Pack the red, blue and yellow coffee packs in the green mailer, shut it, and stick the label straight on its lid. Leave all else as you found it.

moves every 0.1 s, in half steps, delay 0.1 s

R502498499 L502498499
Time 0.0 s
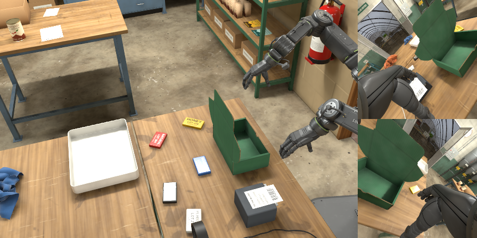C540 R564719564500600500400500496081t513490603i518589604m503590605r489590602l476588586e639679621 L582721467500600500600500504080t513510603i518411604m503410605r489410602l476412586e640664401

R502504508500496500500
R503512523500488500500
R506526545500476500500
R506536562500466500500 L503500501
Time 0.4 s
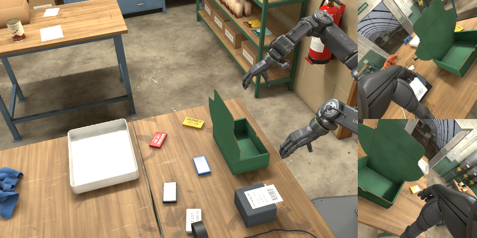C540 R564721566500600500400500493081t513490603i518589604m503590605r489590602l476588586e640680622 L582721467500600500600500504080t513510603i518411604m503410605r489410602l476412586e640664401

R508544573500460500500
R508548578501458502500
R507548580501456502500
R507548580501456502500
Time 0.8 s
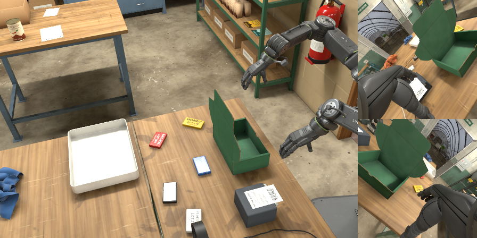C540 R565728578500600500404500471081t513490603i518589604m503590605r489590602l476588586e647690628 L582721467500600500600500504080t513510603i518411604m503410605r489410602l476412586e640664401

R507544571500462500500
R506536558500468500500
R505524538500478500500
hold
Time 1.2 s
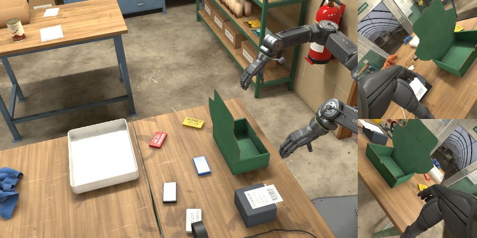C540 R566735589500600500413500451081t513490603i518589604m503590605r489590602l476588586e653697631 L582721467500600500600500504080t513510603i518411604m503410605r489410602l476412586e640664401

hold
R503498501
hold
hold
R502498499
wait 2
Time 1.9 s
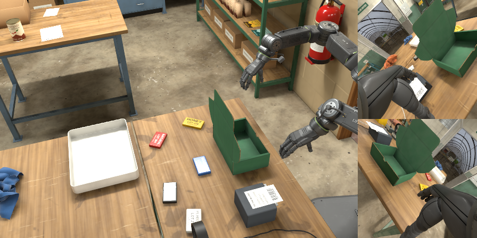C540 R566736591500600500415500448081t513490603i518589604m503590605r489590602l476588586e654698632 L582721467500600500600500504080t513510603i518411604m503410605r489410602l476412586e640664401

R503496496
hold
hold
R504498498
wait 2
B501500501
B507497504
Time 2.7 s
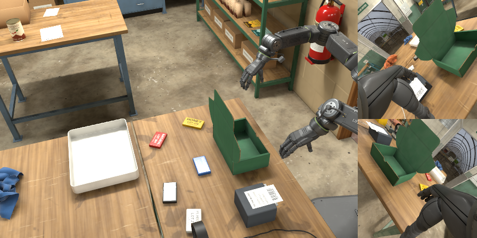C540 R566736591500600500415500448081t513490603i518589604m503590605r489590602l476588586e654698632 L582721467500600500600500504080t513510603i518411604m503410605r489410602l476412586e640664401

B517492511
B529486519
B540482525
B549478530
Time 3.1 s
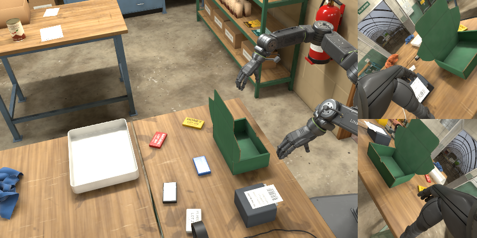C540 R558735589500600500416500446081t513490603i518589604m503590605r489590602l476588586e644698633 L577721466500600500600500507080t513510603i518411604m503410605r489410602l476412586e636664402

B554476534
B557475536
B557475536
B554476534
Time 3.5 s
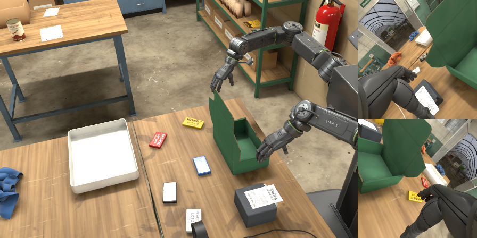C540 R527736585500600500422500438081t513490603i518589604m503590605r489590602l476588586e610698636 L558721464500600500599500516080t513510603i518411604m503410605r489410602l476412586e624664405

B549479531
B541482526
B531486519
B519491512
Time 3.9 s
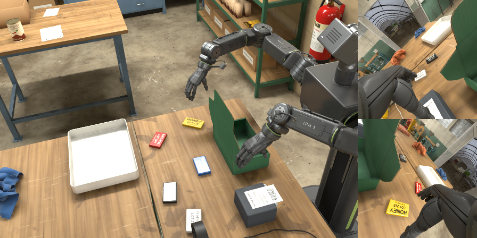C540 R499736578501600500428500431081t513490603i518589604m503590605r489590602l476588586e577698636 L541721460500600500597500525080t513510603i518411604m503410605r489410602l476412586e612664407

hold
hold
hold
hold
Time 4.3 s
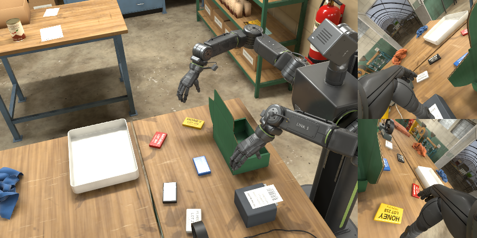C540 R494736575500600500429500430081t513490603i518589604m503590605r489590602l476588586e570698636 L538721459500600500596500527080t513510603i518411604m503410605r489410602l476412586e610664408

hold
hold
hold
hold
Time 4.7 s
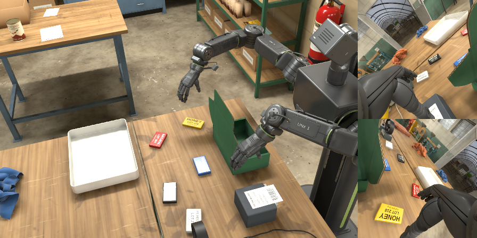C540 R493736575501600500429500430081t513490603i518589604m503590605r489590602l476588586e570698636 L537721459500600500596500527080t513510603i518411604m503410605r489410602l476412586e609664408

hold
Lt500503499i500496498m500498499
Lt500510495i500489494m500492496r500495498l500498499
Lt499516491i500483490m500488493r500488493l499492495
